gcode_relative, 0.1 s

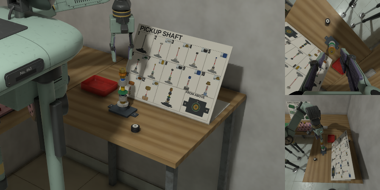R 595 -21 243, -1 0 -100, -68 73 0, 46. Base. Camera -683 -969 953, 73 49 -48, 56 -83 1

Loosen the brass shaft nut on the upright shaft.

G91 G1 X1.5 Y0.1 Z-2.7 A0.0 B0.2 C0.9 S45.7
